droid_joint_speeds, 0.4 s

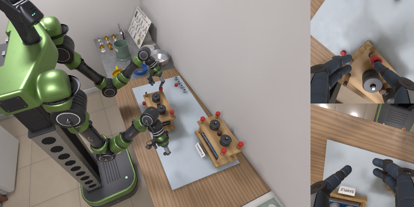R joints 12 1 137 -36 -111 -142, 399 -350 190, 0 0 -100, -32 95 0, 42, tips 0 -30 146, 12 29 146, -12 29 146. L joints -8 21 114 28 -102 150, 562 97 219, 2 -2 -100, 61 -79 2, 44, tips 0 32 147, 12 -28 147, -12 -29 147. Torso joints 616. Base. Camera 230 -763 1085, 22 61 -76, 92 -38 -4

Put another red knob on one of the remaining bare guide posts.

[0.00, -0.01, 0.01, 0.00, 0.00, 0.00, 0.67, 0.000, 0.000, 0.000, 0.000, 0.000, 0.000, 0.000, 0.000, 0.000, 0.11, 0.23, -0.27, -0.14, 0.11, 0.12, 0.67, 0.000, -0.006, -0.005, 0.000, 0.000, 0.000, 0.000, 0.000, 0.000, 0.002, 0.000, 0.000, 0.000]
